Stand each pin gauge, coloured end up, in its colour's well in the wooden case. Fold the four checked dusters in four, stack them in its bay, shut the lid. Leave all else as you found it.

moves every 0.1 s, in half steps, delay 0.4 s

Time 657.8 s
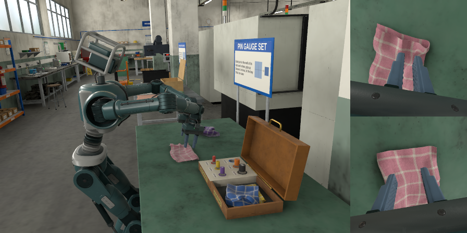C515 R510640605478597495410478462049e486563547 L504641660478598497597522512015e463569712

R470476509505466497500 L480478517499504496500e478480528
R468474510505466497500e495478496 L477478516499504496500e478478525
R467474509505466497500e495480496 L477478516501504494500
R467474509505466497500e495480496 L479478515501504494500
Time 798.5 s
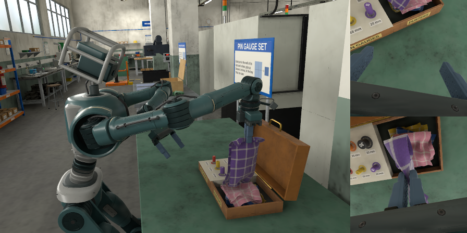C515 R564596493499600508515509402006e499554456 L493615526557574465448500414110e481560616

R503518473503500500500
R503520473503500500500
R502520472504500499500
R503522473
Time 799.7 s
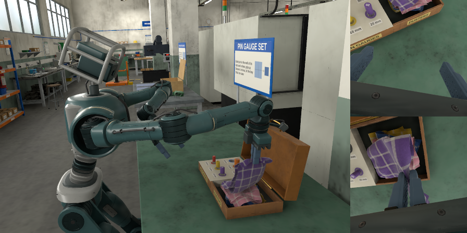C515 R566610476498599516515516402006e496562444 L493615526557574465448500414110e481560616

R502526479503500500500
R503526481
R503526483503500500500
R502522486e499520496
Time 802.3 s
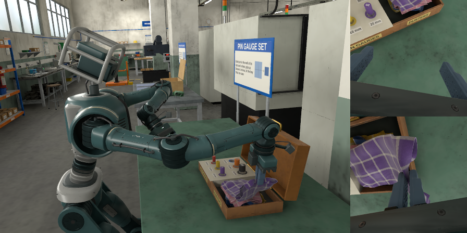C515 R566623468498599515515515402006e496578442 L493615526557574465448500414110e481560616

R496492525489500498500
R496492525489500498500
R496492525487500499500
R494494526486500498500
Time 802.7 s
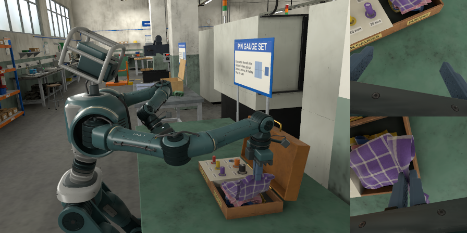C515 R566622473499600508515508401006e497577444 L493615526557574465448500414110e481560616

R495494528486500498500
R496498525489498498500
R496500525489498498500
R494500526489498498500
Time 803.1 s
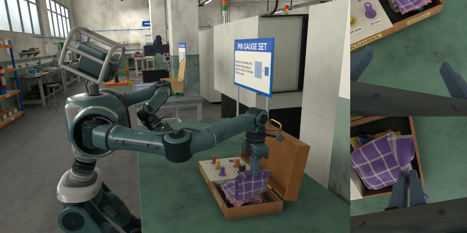C515 R565620479500600498515498401006e498576448 L493615526557574465448500414110e481560616

R495500528489498498500
R494502526490498500500
R496504525489500498500
R496506525489500498500
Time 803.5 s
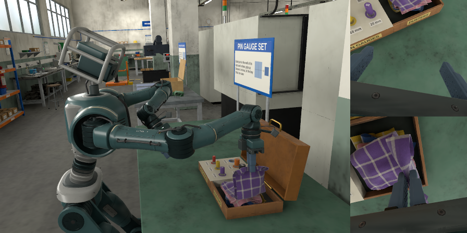C515 R564620485502599489516489402006e500575452 L493615526557574465448500414110e481560616

R493508525489498498500
R494510523489498498500
R494510523489498498500
R494512523490498500500
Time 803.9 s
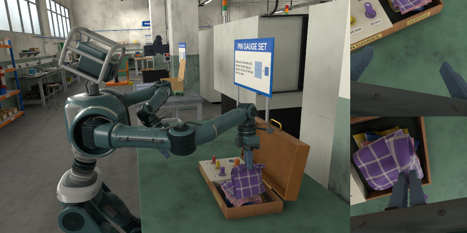C515 R563620489503598482516482403006e501574457 L493615526557574465448500414110e481560616

R494512523490498500500
R495514521490500500500
R494516519489500498500
R495516518490498500500
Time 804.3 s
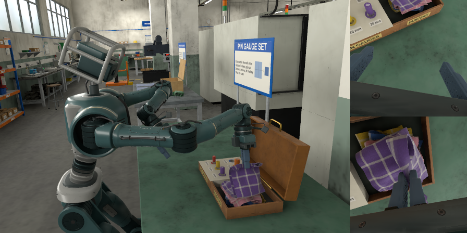C515 R562622495504597475518474405006e503575461 L493615526557574465448500414110e481560616

R497516519490498500500
R495516518490498500500
R494518519492498499500
R496518515492498499500
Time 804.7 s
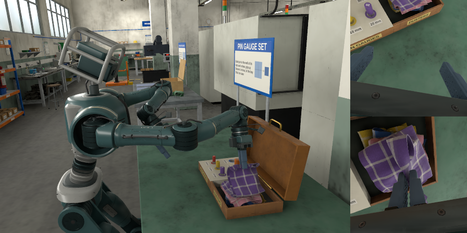C515 R561626500505594467518466408006e503576467 L493615526557574465448500414110e481560616

R496520512492498499500
R498520511492500499500
R498520511492500499500
R498520511492498499500
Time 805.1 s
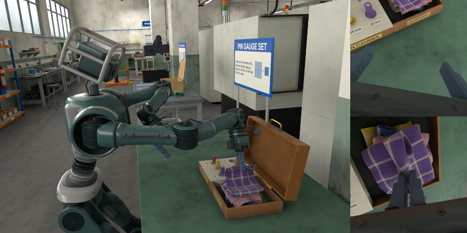C515 R560629503506592462519461410005e504577472 L493615526557574465448500414110e481560616

R496520512493498500500
R497518510493498500500
R497518507
R500520503496498501500
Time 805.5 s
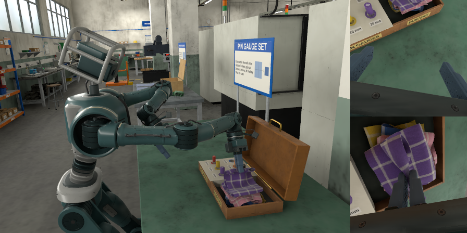C515 R559634506507589455520455413005e504579476 L493615526557574465448500414110e481560616

R500518503496498501500
R498512504
hold
hold
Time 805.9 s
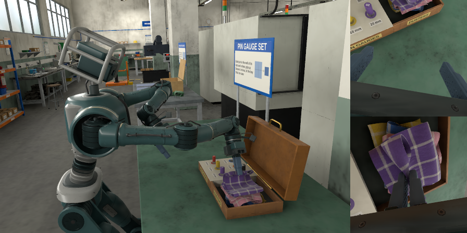C515 R559638507507587452521451415005e504581480 L493615526557574465448500414110e481560616

hold
R502500499498500501534
hold
R501502502500498500500
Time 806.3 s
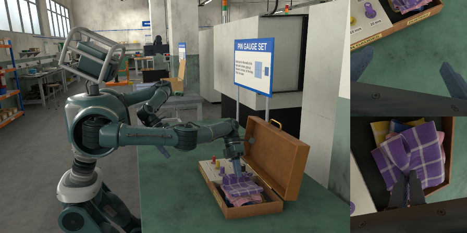C515 R559639507507587451521450416005e504582481 L493615526557574465448500414110e481560616

hold
R500500500
hold
hold
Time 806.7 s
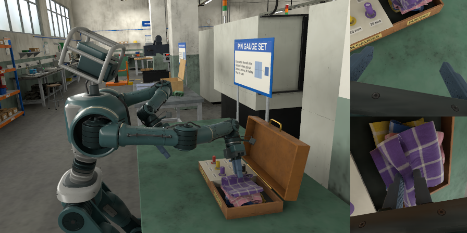C515 R559640508508587451522450416031e504582481 L493615526557574465448500414110e481560616

hold
R497498507
R496496515
R495494521500502500500
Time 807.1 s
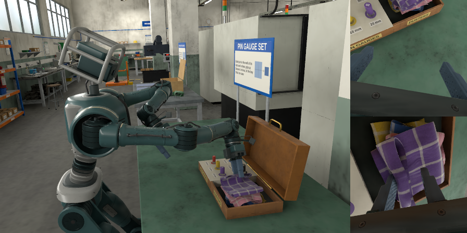C515 R559639508508587451522450416039e504582481 L493615526557574465448500414110e481560616

R495494521
R495488518502500499500
R495482518503500500500
R495478518506500501500
R497480519
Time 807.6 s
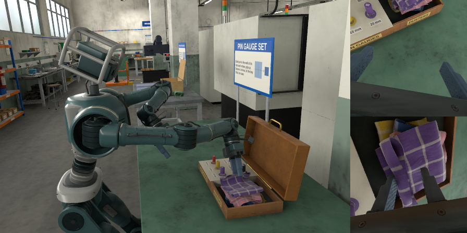C515 R558639511507587451522450416039e503582484 L493615526557574465448500414110e481560616

R498478514506500501500
R498478511507500500500
R499476506507502500500
R499478506506502501500
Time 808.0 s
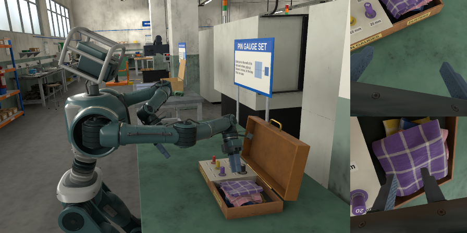C515 R557634515507588453522453415039e504580485 L493615526557574465448500414110e481560616

R500478507507500503500
R500478507508500501500
R499478506507502500500
R497480507507502500500e501482492
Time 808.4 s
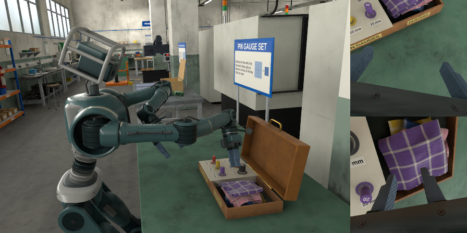C515 R557630517507590457521456413039e504577484 L493615526557574465448500414110e481560616

R498488504
R500494500
hold
hold
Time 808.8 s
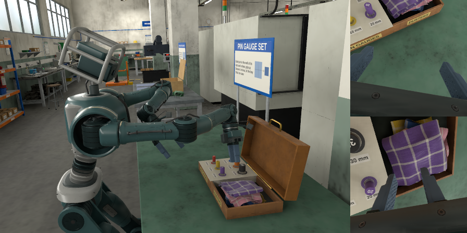C515 R557625518506592462521462410039e504574483 L493615526557574465448500414110e481560616

R504510478513504501510
R508520453527506503500
R512526438534508503500
R510526442532508504500
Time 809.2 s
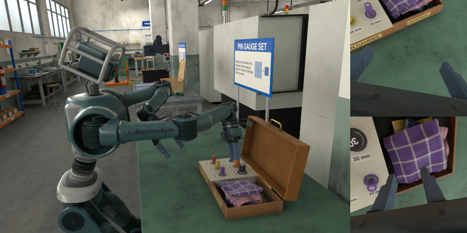C515 R557624518506593464520463409039e504573483 L493615526557574465448500414110e481560616

R509532447528508505500
R509540447522506504500
R509546447519506503500
R510544452518504502500
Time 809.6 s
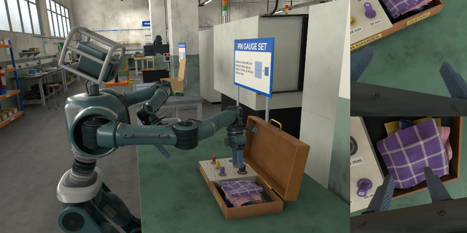C515 R559629507503598483516483403049e503577465 L493615525557574465448500414110e481560616

R505528469
R502510489
R500500500500500500500
R500500500
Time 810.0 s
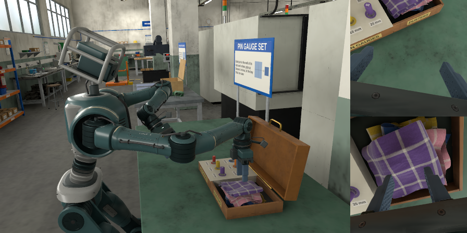C515 R560639495500600499512499401049e500583454 L493615526557574465448500414110e481560616

hold
R500504500
R500510500
R500512500
R500512500
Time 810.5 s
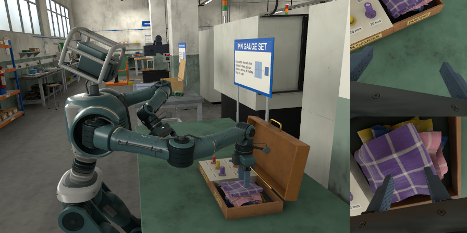C515 R560639495500600500512500401049e499584452 L493615526557574465448500414110e481560616

R500512500
R500512500
R500512500
R500512500
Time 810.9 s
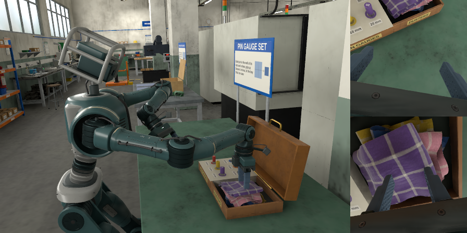C515 R560642495500600500512500401049e499585452 L493615526557574465448500414110e481560616

R501512502
R501512502
R500512500
R500512500
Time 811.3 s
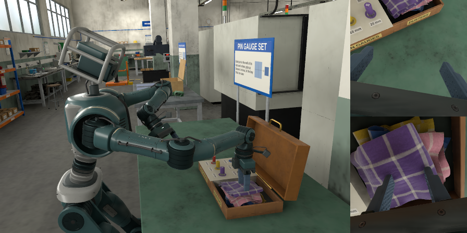C515 R560644495500600500512500401049e499586453 L493615526557574465448500414110e481560616

R500510500501502502500
R500512500
R500512500
R500512500
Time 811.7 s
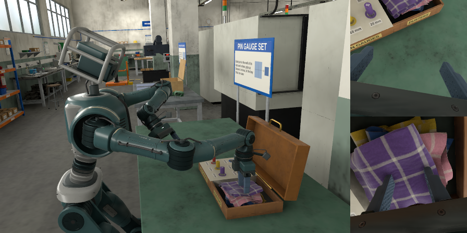C515 R560646495500600499512499401049e499587453 L493615526557574465448500414110e481560616

R500512500
R500514500
R500514500
R500514500
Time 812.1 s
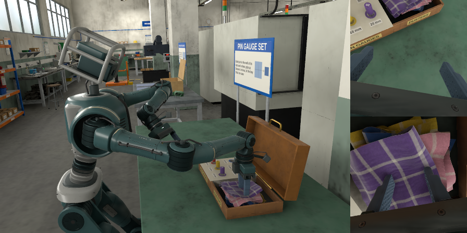C515 R560649495499600500511500401049e499588454 L493615526557574465448500414110e481560616

R500500500
hold
hold
hold
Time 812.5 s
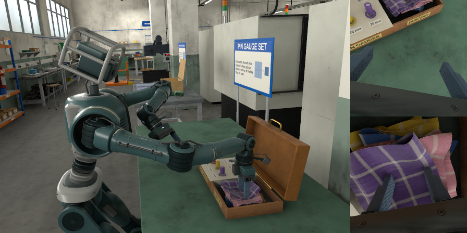C515 R561651495499600500511500401049e499589454 L493615526557574465448500414110e481560616

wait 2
R499474498
R499448498500500497500
R499434498500498497500
R497436500500500500500
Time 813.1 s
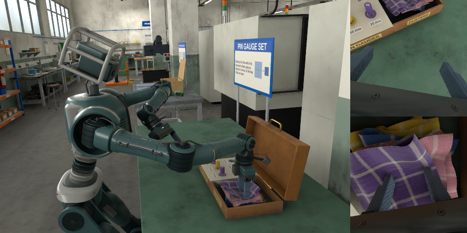C515 R561650495499600500511500401049e499589454 L493615526557574465448500414110e481560616

R500438503500508500500
R502438506500514500500
R502440506500518500500
R502446506500518500500
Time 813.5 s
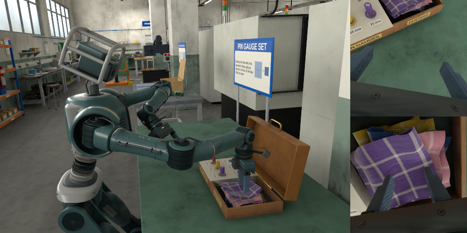C515 R560640495501600500512500401049e499583451 L493615526557574465448500414110e481560616

R502466503500512500500
hold
hold
hold
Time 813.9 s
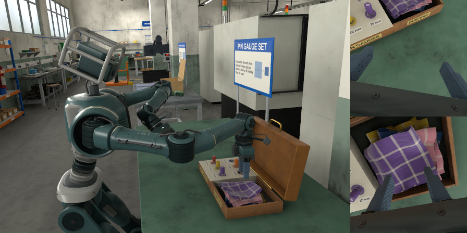C515 R561627496501600500501500400049e500578452 L493615526557574465448500414110e481560616

hold
R504482512504512495474 L494500516
R509464523509526489500 L490500531
R509454528510534486500 L487500541
R509458528511534488500 L489500540
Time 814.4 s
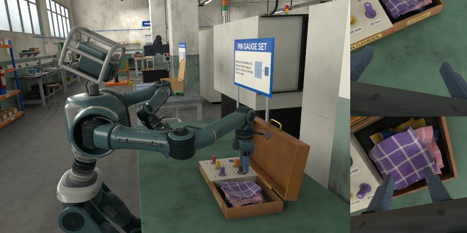C515 R561624496501600500498500400049e500577453 L493615526557574465448500414110e481560616

R511456526511534488500 L489500540
R511456526510534486500 L489500540
R511456526510532486500 L489500540
R511456526510532486500 L492500535
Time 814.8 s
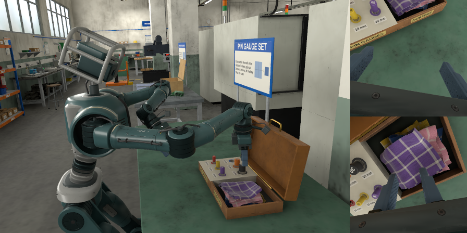C515 R562617501509599505480506402026e500575452 L491615532557574465448500414110e477560624

R513456525510534486500 L498502521
R510460525511530488500
R506474515507518493500 L500500500
R503492505502508496500
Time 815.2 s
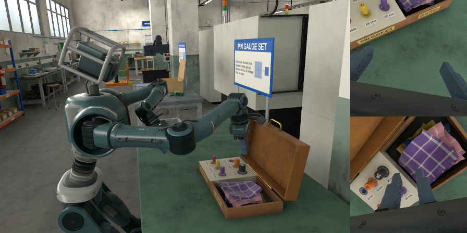C515 R565608506521597508458516411023e500571453 L489615540557574465448500414110e472560633

hold
L500500500
R499500498
hold
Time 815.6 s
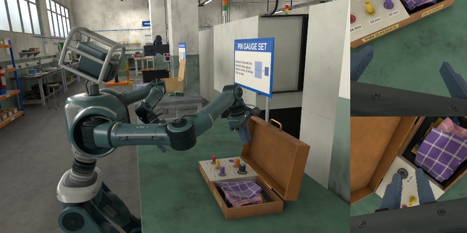C515 R567601510530595509444525421023e501569454 L489615542557574465448500414110e472560634

R505494504503506498500 L505502511500502500500
R516480516507516493500 L515504529501504502500
R522470524511524488500 L524506544501506502500
R524466527512526486500 L527506549500506500500
R524466524512526486500 L524506549500506500500
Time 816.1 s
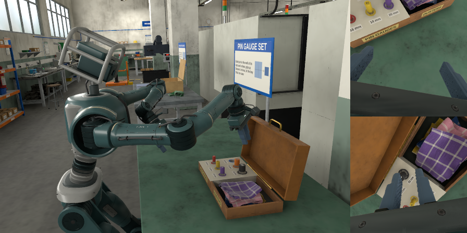C515 R567601510531595509443526422023e501569454 L489615543557574465448500415110e471560635

R524466524512528486500 L523506547500506500500
R524468524512528486500 L526506548500506500500
R524468524512526486500 L526506548500506500500
R532470524514526485500 L519510552500506500500
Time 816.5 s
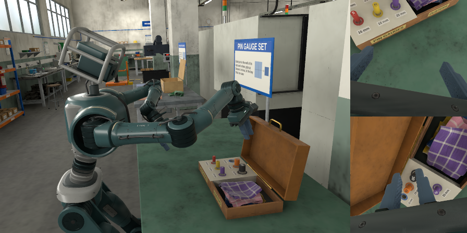C515 R572595515540591510434536434023e501567458 L494616551556574463445500417110e461562647

R547478526519526485500 L511518561500506500500
R559484529523526484500 L505522570500508500500
R564486529523524484500 L502526572501508502500e423508537
R564486529523524484500 L502524572501508502500
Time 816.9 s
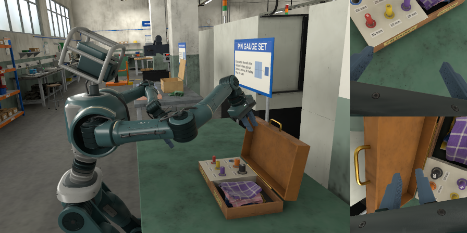C515 R577588520551586509427548452023e502565463 L499617561554574461441500419110e450564656

R564486529522524482500 L503524571500508500500
R549488522517520486500 L502518555500506500500
R524494513509510491500 L499510527
hold
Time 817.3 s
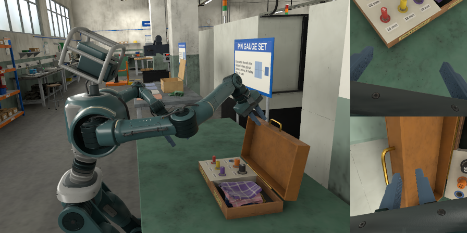C515 R590585526562578511426563474023e503565472 L501622575552574458437500423110e434567663

R500502497
L500500500
R500500500
R500500500
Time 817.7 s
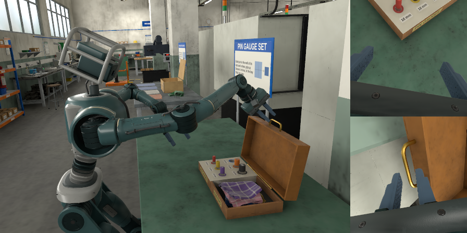C515 R598583529570571511430570489023e504564478 L501625585550574456434500425110e427568666

R503502500
R507506503
R510508503
R510508503
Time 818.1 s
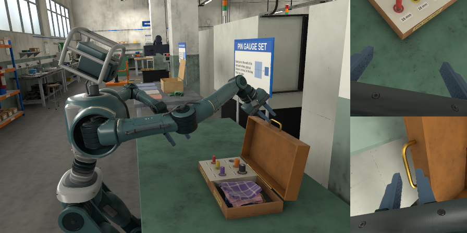C515 R598583529570571511430571489023e504564478 L501625584550574456434500425110e427568666

R508508504
R508508504
R510508503
R510506503
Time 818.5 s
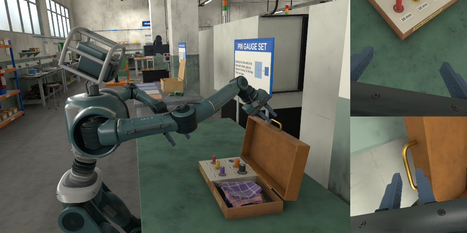C515 R599584529570571511430570489023e504565480 L501625584550574456434500425110e427568666

R510506503
R508506501
R508508501
R508508504
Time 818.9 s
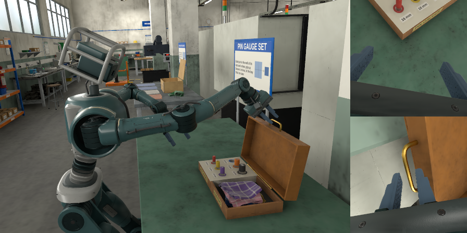C515 R601586530570571511430570489023e503565483 L501625584550574456434500425110e427568666

R507508503
R508508501
R508508501
R508508501
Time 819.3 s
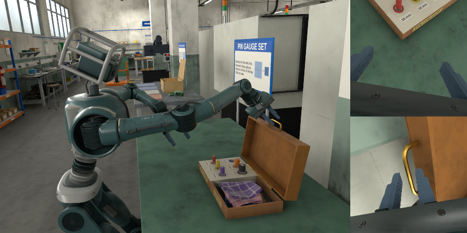C515 R603587531570571511430570489023e503565486 L501625584550574456434500425110e427568666

R508508501
R508508501
hold
hold
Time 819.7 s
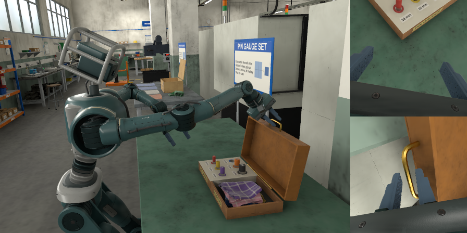C515 R605589531570571511430570489023e503565488 L501625584550574456434500425110e427568666

hold
hold
R499502498500500500496
R498504497
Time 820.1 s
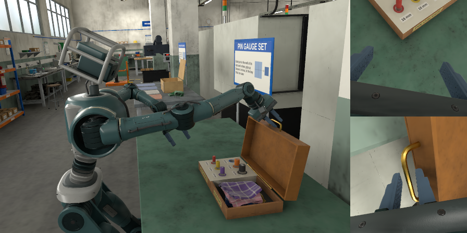C515 R606590531570571511430570489023e503565491 L501625584550574456434500425110e427568666

R498504497501502502496
hold
R500498503500500500496
hold
R500500500500500500497
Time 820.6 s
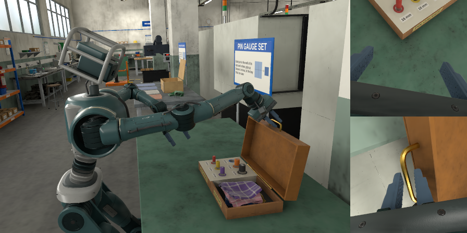C515 R605591530569571510430570489016e503566489 L501625584550574456434500425110e427568666

hold
R498504501500500500497
hold
hold
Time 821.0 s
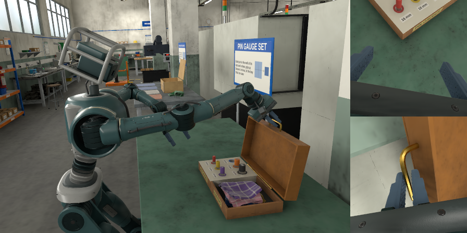C515 R606590531570571511430570489008e503565490 L501625584550574456434500425110e427568666

R496502501
R492500499501500502500
R486498498
R481498497
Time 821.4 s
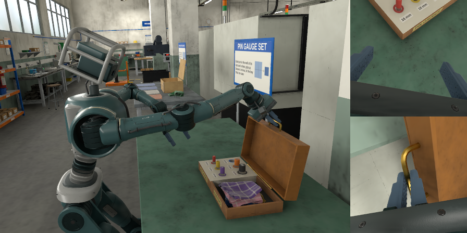C515 R605590531570571511430571489008e503566489 L501625584550574456434500425110e427568666

R476496497500500503500
R475496496
R472496495
R469496495
